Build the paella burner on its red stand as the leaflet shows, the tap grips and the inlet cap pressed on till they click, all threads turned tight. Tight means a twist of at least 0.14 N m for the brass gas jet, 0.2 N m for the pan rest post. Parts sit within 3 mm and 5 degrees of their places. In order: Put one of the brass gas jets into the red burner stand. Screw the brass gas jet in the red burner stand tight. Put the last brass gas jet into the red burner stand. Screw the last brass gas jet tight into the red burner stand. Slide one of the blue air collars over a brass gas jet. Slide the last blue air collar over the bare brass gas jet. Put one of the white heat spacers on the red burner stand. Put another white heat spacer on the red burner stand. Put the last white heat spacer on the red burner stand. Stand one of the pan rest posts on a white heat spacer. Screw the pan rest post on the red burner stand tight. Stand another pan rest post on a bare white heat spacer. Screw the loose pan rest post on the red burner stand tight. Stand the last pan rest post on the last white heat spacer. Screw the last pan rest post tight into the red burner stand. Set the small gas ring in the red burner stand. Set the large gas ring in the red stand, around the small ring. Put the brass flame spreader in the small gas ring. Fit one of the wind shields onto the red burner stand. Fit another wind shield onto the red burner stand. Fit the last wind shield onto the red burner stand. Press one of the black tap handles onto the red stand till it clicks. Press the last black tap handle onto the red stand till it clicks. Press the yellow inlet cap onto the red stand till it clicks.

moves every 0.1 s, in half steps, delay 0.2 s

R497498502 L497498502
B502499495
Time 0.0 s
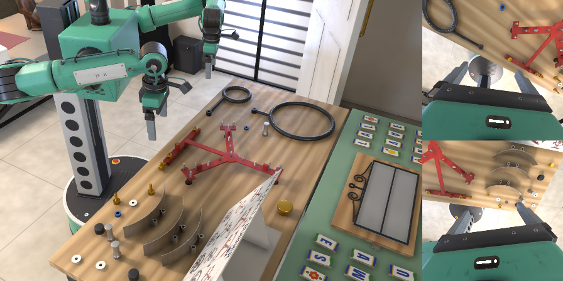C539 R468672480500600500484500401110e375633472 L505691601500600501483500401110e507649694

B509497482
R500498500 L500500500 B517494465
B523491451
B527489442
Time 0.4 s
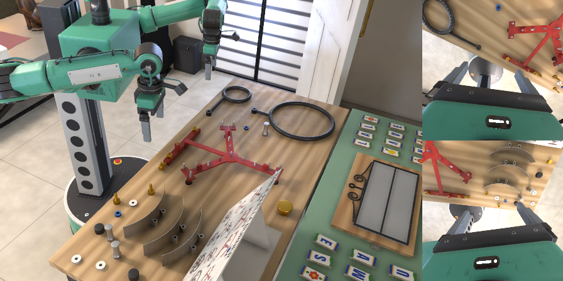C539 R462671474501600500479500402110e370633471 L507690593500600500477500403110e514649684

B530488437
B529489438
B525490445
B520492457
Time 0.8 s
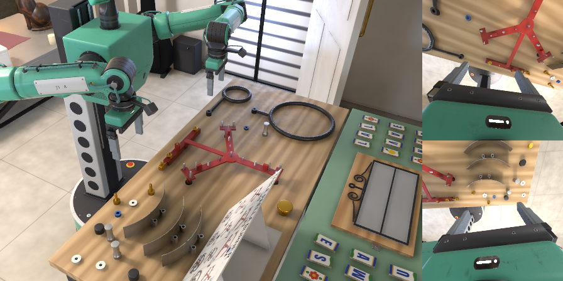C539 R445672454500600500461500408110e353633469 L510691562500600501460501408110e534649652

B513495472
B505498488
hold
hold
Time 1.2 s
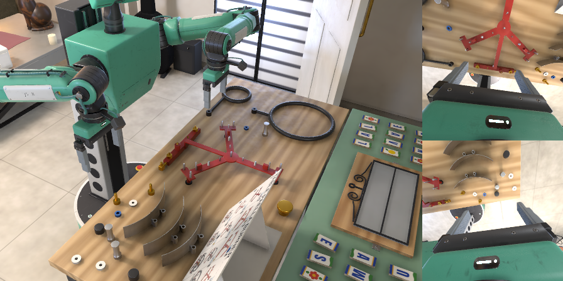C539 R434672446500600500453500412110e344633469 L509691547500600501452501412110e541649635

hold
hold
E503500
E522499
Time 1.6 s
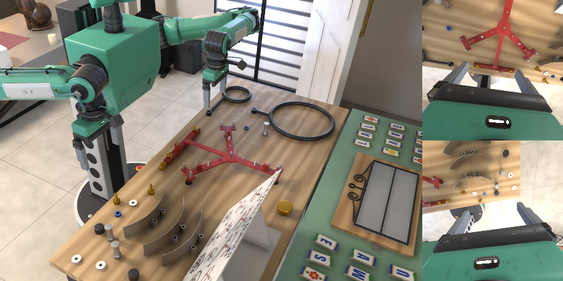C539 R434671446500600500453500412110e344633469 L509691548500600501452500412110e541649635

R498496506 L498496506 E551498
E578497
E589497
E578497
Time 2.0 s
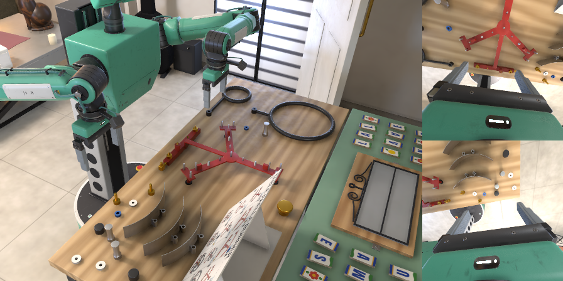C539 R434671446500600500453500412110e344633469 L509691548500600501452501412110e541649635

E550498
hold
hold
hold
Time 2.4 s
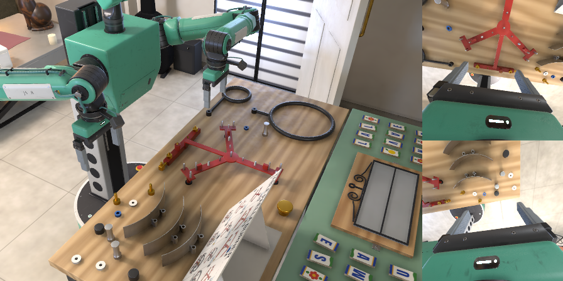C539 R434671446500600500453500412110e344633469 L509691548500600501452501412110e541649635

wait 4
R497498504
R495500503
R489504501500502500500
R485510501500504500500e490506503
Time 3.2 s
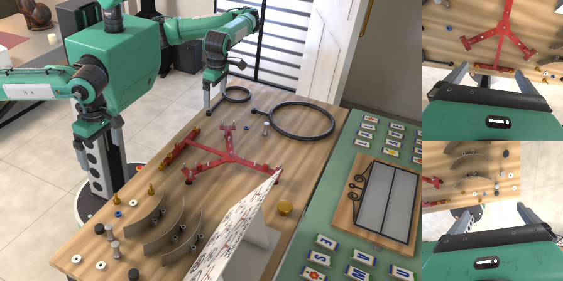C539 R434671446500600500453500412110e344633469 L509691548500600501452501412110e541649635

R480514502500506500500e487506505
R477516503498506501500e484510504
R474520503499506503500e483514502
R472526504501506502500e480520502
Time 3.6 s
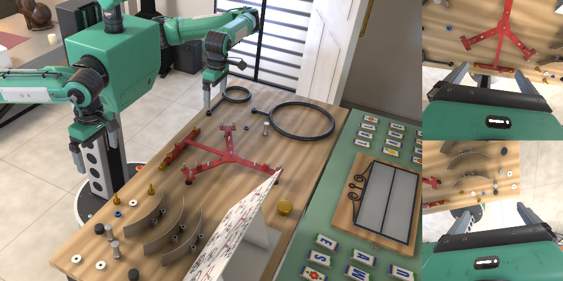C539 R430674446500600500450500414110e340636469 L509691548500600501452501412110e541649635

R473530505501506502500e478526501
R473532508501506502500e479526503
R474536512501508502500e479528503
R476540515e479534500
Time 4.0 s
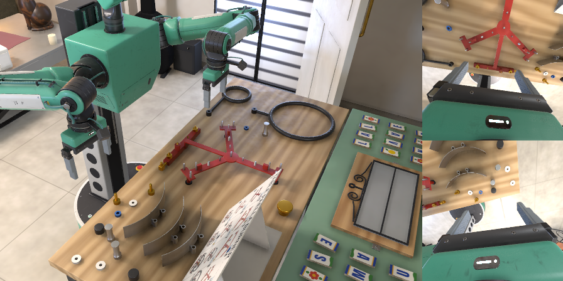C539 R425681446499600500446500416110e335642470 L509691548500600501452501412110e541650635

R480542518503504501500e485536497
R485544519503504501500e484542495
R490546524e487546493
R494544526502502499500e492546493
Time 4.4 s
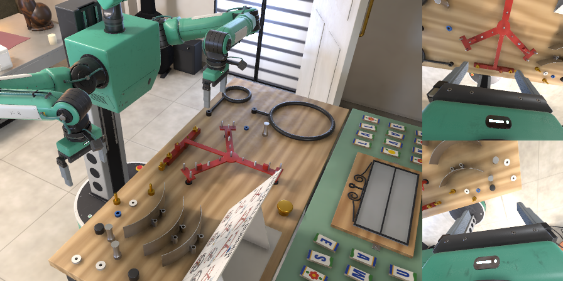C539 R420691449499600502442501419110e330649471 L509691548500600501452500412110e541649635

R498544530e493546492
R502542533503498501500e500546488
R506540536e502544487
R508538536500496500500e507544487
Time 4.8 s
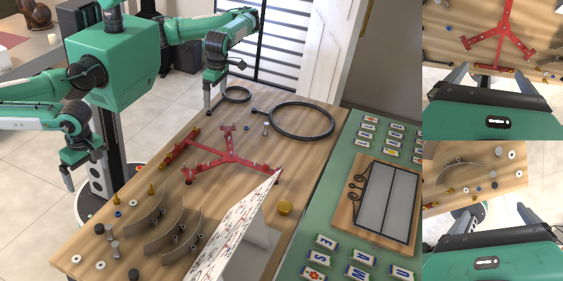C539 R419700453500600503441502420110e328656470 L509691548500600501452501412110e541649635

R511534537500496500500e513538486
R514530538500494500500e515534485
R515526535497494499500e517528486
R515522535497494499500e517526486
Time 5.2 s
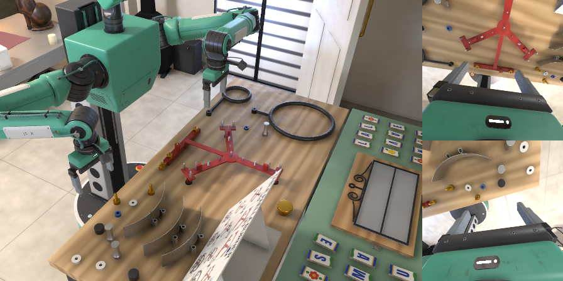C539 R420709461499600504443503418110e329665468 L509691548500600501452501412110e541649635

R514520534499494498500e514522488
R513518532499494498500e514520488
R512514530497494499500e516516487
R511510528497494499500e517512489
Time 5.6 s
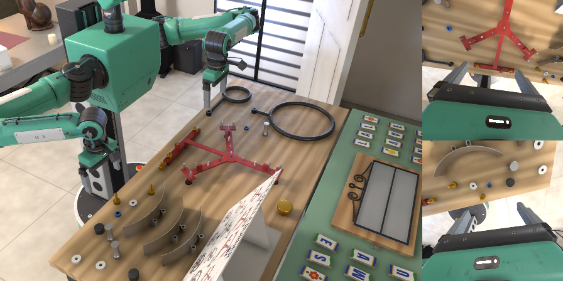C539 R424715468500600503447502416110e332671465 L509691548500600501452501412110e541649635

R508508523498494501500e514508488
R506506519498496501500e513506491
R505504518497496499500e510504493
R503502514e508504493
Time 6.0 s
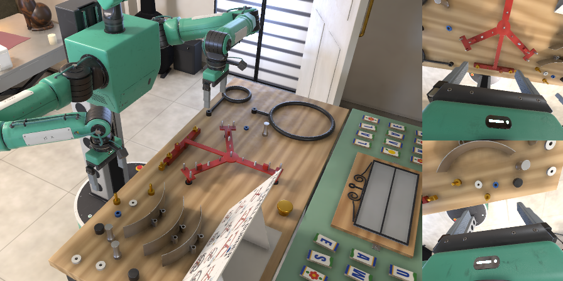C539 R427719474500600501451501413110e336674463 L509691548500600501452501412110e541649635

R503500510499498498500e506502494
Re505502497
hold
hold
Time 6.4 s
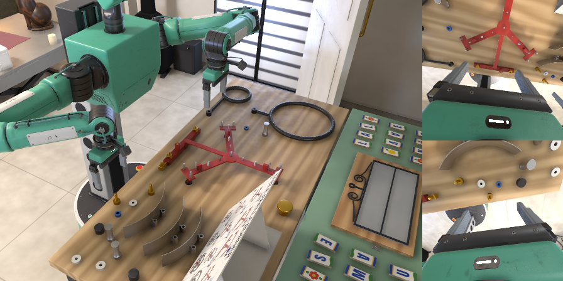C539 R427720476500600500452500412110e337674462 L509691548500600501452501412110e541649635

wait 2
R497498504
R498496505
R498496505
hold
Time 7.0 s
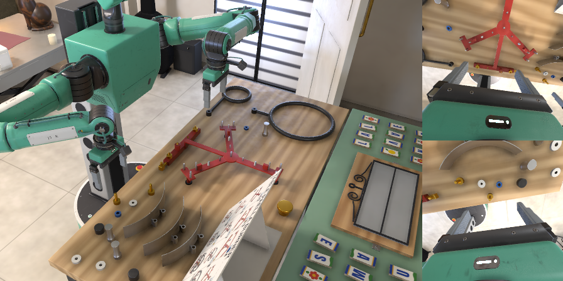C539 R427720476500600500452500412110e336674462 L509691548500600501452501412110e541649635

hold
R495516507500500500460 L517508523500500500460
R492536511500500500460 L536518544500500500460
R494550515498500501460 L550528564500500500460
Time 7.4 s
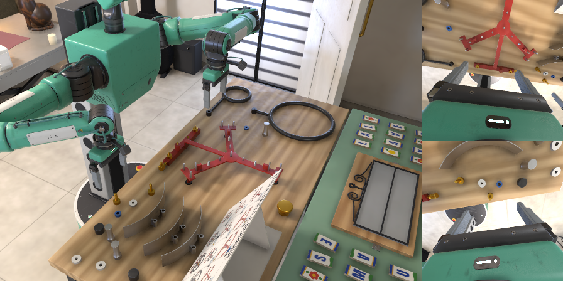C539 R427720477500600500453500412108e336674462 L509691549500600501452501413108e541649635

R494554515498500501468 L561532574500500500466
R496546509 L564534577
R497532504 L564534577e508526587
R498516501 L564536579e503524589
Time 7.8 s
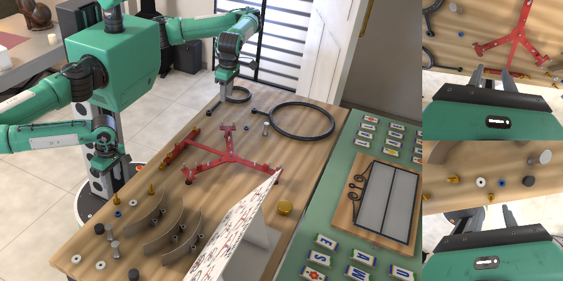C539 R426731479500600500452499412044e335674463 L522697562500600501452500412042e545655650

R498504501 L564538579499498498500
L562544576
L559550570500500500500
L551566561
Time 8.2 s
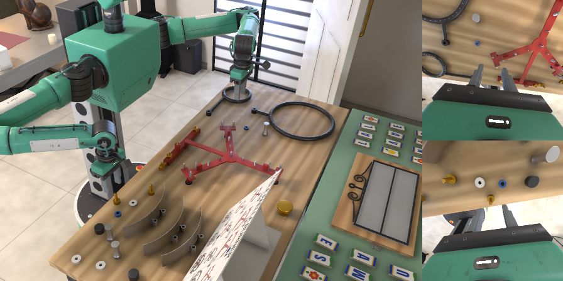C539 R426735479500600500452500412044e335674463 L536706579500600500452500412042e546661670

L540578549
L522586529
L506586511e499534507
L499568503e502524499
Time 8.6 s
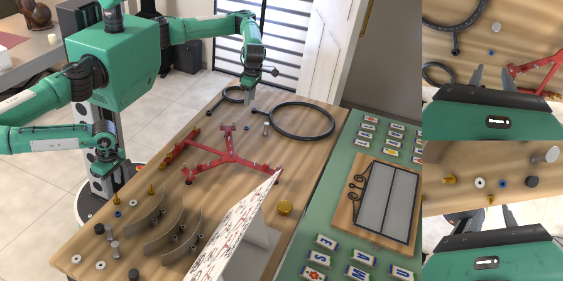C539 R426735479500600500452500412044e335674463 L547722591500600500452500412042e544670684

L498546501e501516497
L498522501
hold
hold
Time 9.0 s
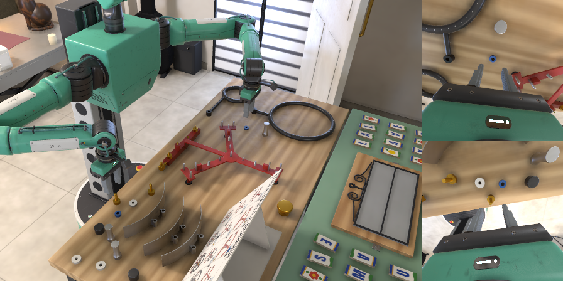C539 R426735479500600500452500412044e335674463 L547736591500600500452500412042e544676685

hold
hold
hold
L499496503
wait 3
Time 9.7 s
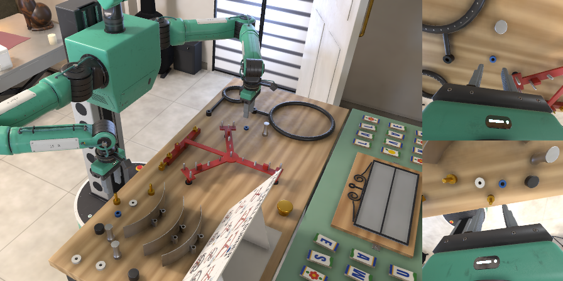C539 R426735479500600500452499412044e335674463 L547735591500600500452500412042e544676685

R503522505
R505544509502500499500
R504556507 L498500501
R502556504
R499548503
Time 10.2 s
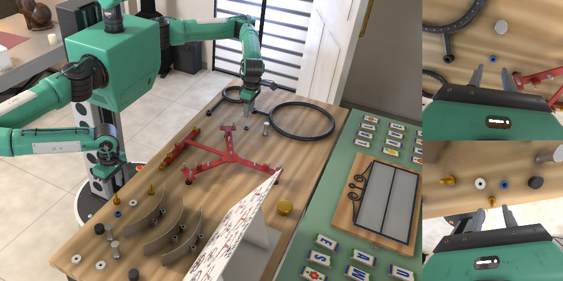C539 R426740480500600500452500412044e336674463 L547735591500600500452500412042e544676685

R499538503
R499528503
R499518503
R499510503
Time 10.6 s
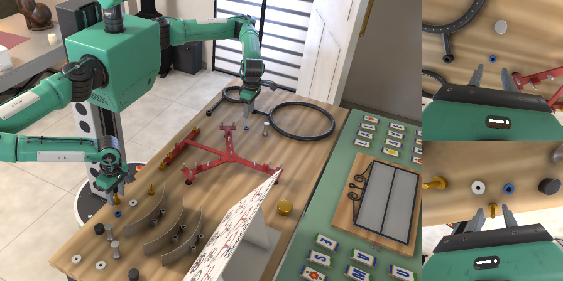C539 R427751480500600501452500412044e339675461 L547736591500600500452500412042e544676685

hold
R498498501
hold
hold
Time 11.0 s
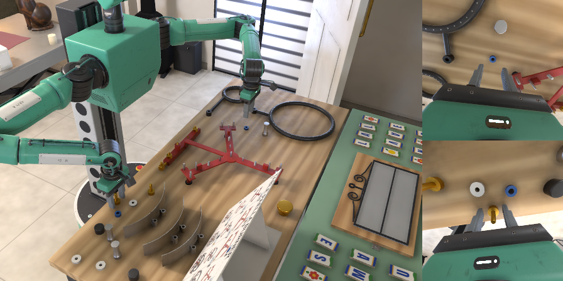C539 R427754480500600500452500412044e340676461 L547736591500600500452500412042e544676685

R501498502
R503498501500498500460
R501498502500500500460
R498498501500500500460
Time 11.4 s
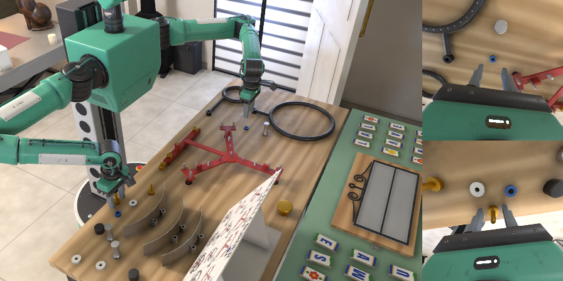C539 R427754480500600500453500412040e340676461 L547736591500600500452500412042e544676685

R498498501
hold
hold
R499474503
R499448503
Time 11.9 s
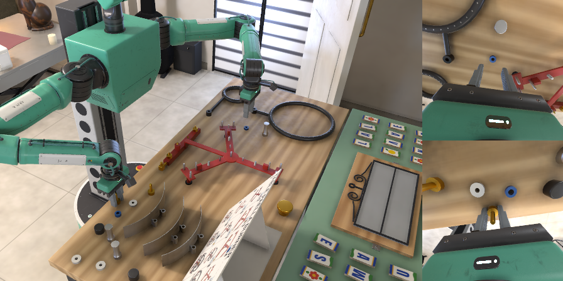C539 R427754480500600501453500412024e340676461 L547736591500600500452500412042e544676685

R499424503500494500500
R504410507500480500500
R517416527498450501500
R534432550499422503500
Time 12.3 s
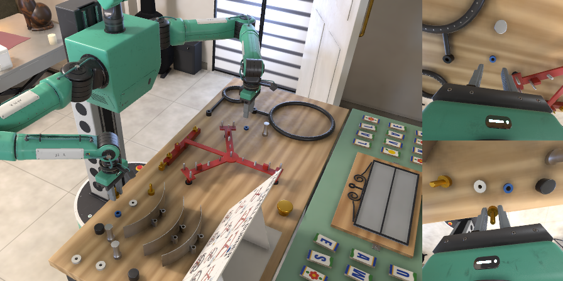C539 R427744480500600501455501411024e337674462 L547736591500600500452500412042e544676685

R550456566501408502500
R559474575501406502500
R562486576500408500500e623504458
R563492578500406500500e630498466
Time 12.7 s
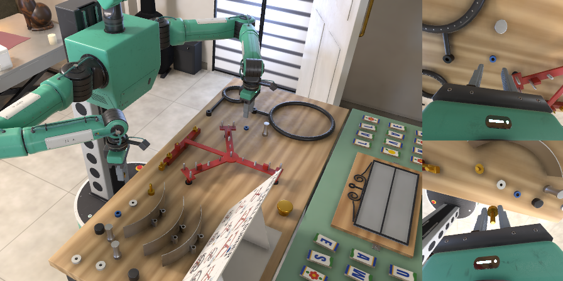C539 R434729489500600500506500400024e348676456 L547736591500600500452500412042e544676685

R557496580500406500500e630502475
R553500585502408499500e632506487
R551498586502408499500
R548498588500406500500
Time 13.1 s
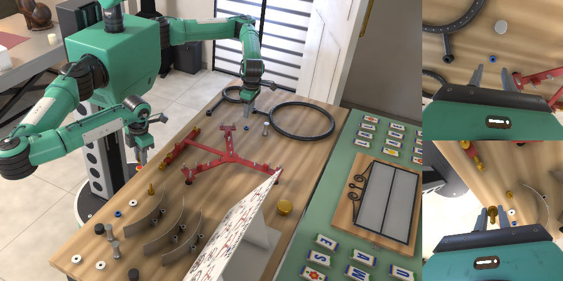C539 R448728506499600499571500429024e376678449 L547736591500600500452500412042e544676685

R550498587500406500500
R552500583500408500500
R554504582500408500500
R555510580503408501500e615504544
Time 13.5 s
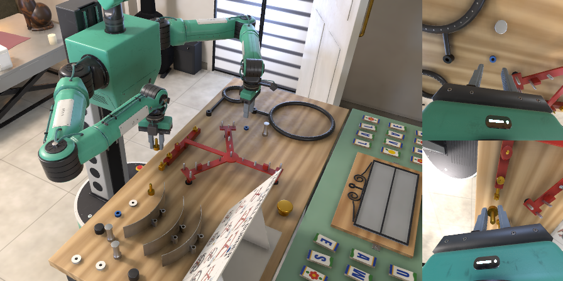C539 R459728525499600499600500494024e407679450 L547736591500600500452500412042e544676685

R549520573503412501500
R541528562502422499500
R524534539501446497500
R509534516500470500500
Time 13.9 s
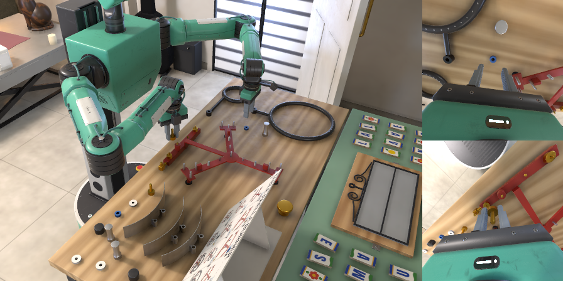C539 R473732545499600500575501566024e437682462 L547736591500600500452500412042e544676685

R499522503500488500500
hold
hold
hold
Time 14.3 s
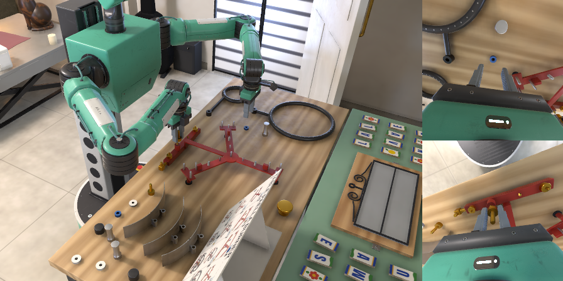C539 R475737548499600500560501580024e440685464 L547736591500600500452500412042e544676685

R499498498
hold
hold
hold
hold
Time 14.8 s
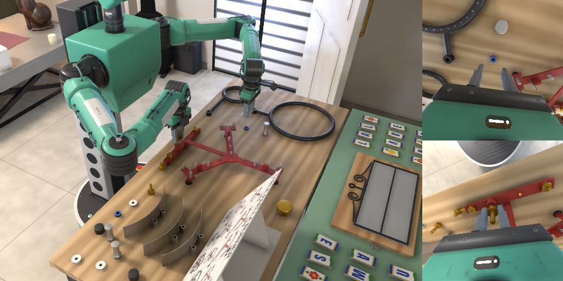C539 R475737548500600500560501580024e440685464 L547736591500600500452500412042e544676685

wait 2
R496500500
R493502499
R492504498
R495506498
R497508499
R498508501
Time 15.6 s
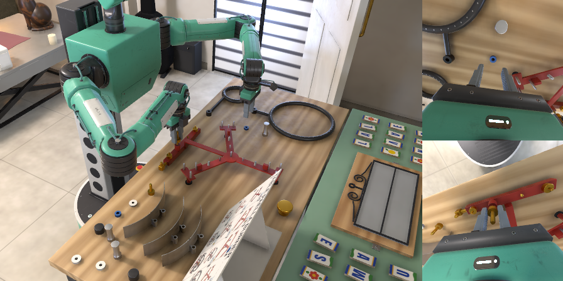C539 R474739548500600500560501580024e439686463 L547736591500600500452500412042e544676685

R498508501
R498508501
R497506499
hold
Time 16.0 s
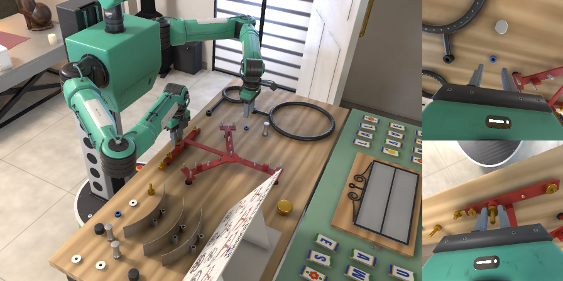C539 R474741548500600500560501580024e439687463 L547736591500600500452500412042e544676685

R498500501
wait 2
R498500501500516500500
R498500501499552498500
R498500501501582497500
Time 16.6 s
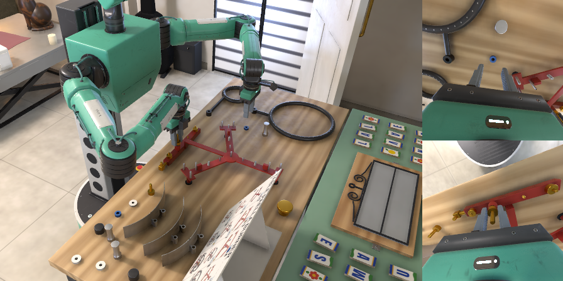C539 R474741548500600500562501579024e438688463 L547736591500600500452500412042e544676685

R498502501501590497500
R498500501500590500500
R498500501500590500500
R498500501501590497500
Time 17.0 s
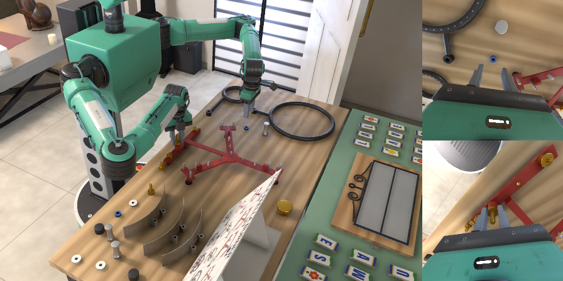C539 R475741548500600500592500538024e438690463 L547736591500600500452500412042e544676685

R497500499501590497500
R497500499499590498500
R497500499499592498500
R497502499501592497500
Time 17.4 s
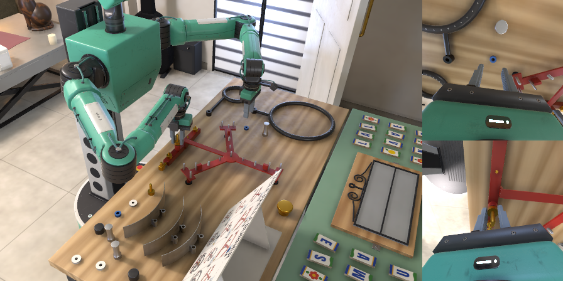C539 R475741548500600500596500470024e438693464 L547736591500600500452500412042e544676685

R497502499501590497500
R497500499500590500500
R496500500500590500500
R496500500499590498500
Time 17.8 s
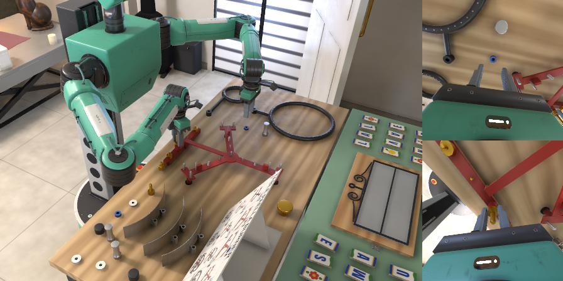C539 R475741547500600500554500416024e437697464 L547736591500600500452500412042e544676685

R496500500499590498500
R496502500500590500500
R496502500500592500500
R496500500499590498500
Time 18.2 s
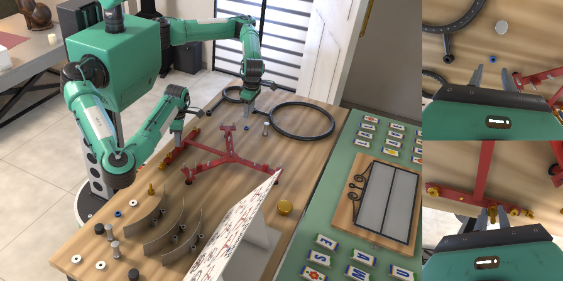C539 R475741547500600500479500402024e436701465 L547736591500600500452500412042e544676685

R494500501501590497500
R495500503502590499500
R495500503502590499500
R495500503502590499500
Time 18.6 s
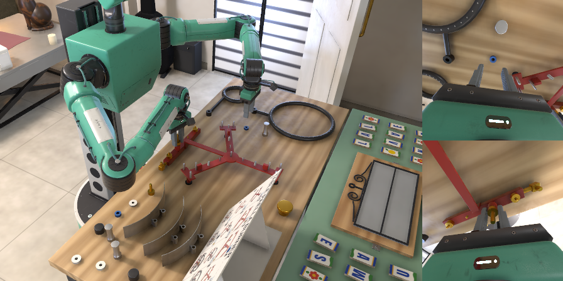C539 R475741547500600500421500439024e436706466 L547736591500600500452500412042e544676685

R495502503502590499500
R496502505502578499500
R496502505500544500500
hold
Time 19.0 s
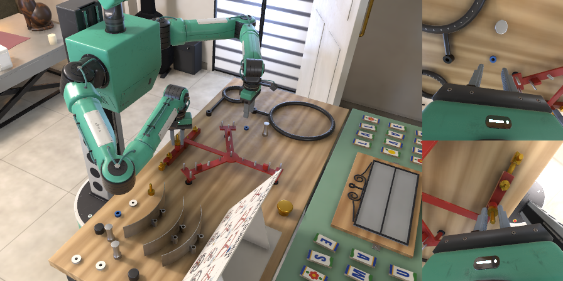C539 R475741547500600500400500503024e435710467 L547736591500600500452500412042e544676685

hold
R497500504502498499510e500488496
R497498504502492499508e501472490
R497496504500454500500e505460488
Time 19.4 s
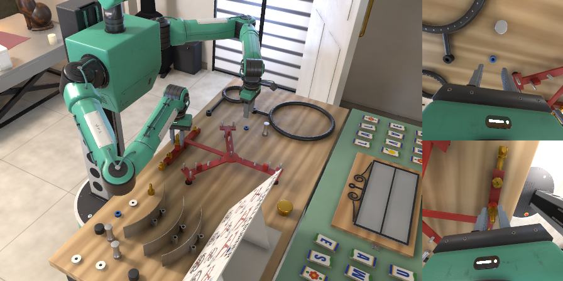C539 R475741547500600499401500515024e435709467 L547736591500600500452500412042e544676685

R497494504500412500500e507440483
R496494502501394502500e506442485
R498496501501392502500
R498498501501392502500
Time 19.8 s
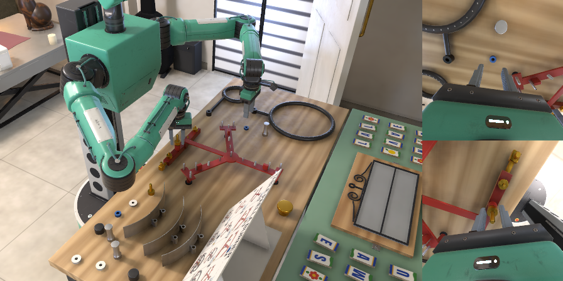C539 R475741547500600500402500481032e436701465 L547736591500600500452500412042e544676685

R499498498500394500500
R497498499498394501500
R498500501499394503500e505478497
R498498501501394502500
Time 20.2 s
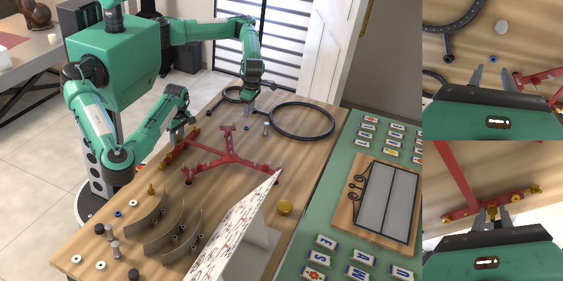C539 R475741547500600500447500415032e437696464 L547736591500600500452500412042e544676685

R498498501501394502500
R498498501500394500500
R498498501500394500500
R497500499499394503500
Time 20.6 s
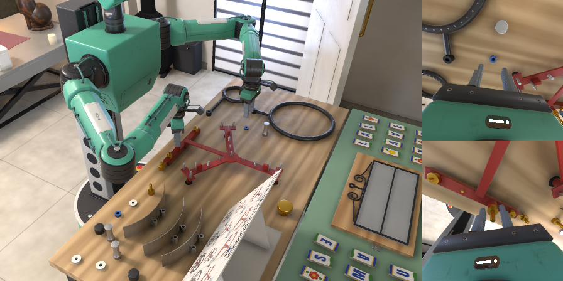C539 R475741547500600500536500407032e438691463 L547736591500600500452500412042e544676685

R497500499499394503500
R498498501500394500500
R498498501500394500500e502482499
R498498501500394500500
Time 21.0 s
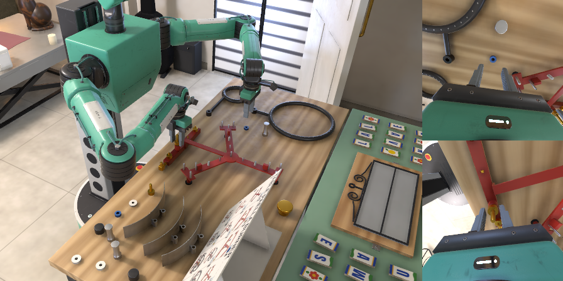C539 R474741547499600500588501453032e438690463 L547736591500600500452500412042e544676685

R498498501500394500500
R498500501501394502500
R500500500499394503500
R498498501498394501500
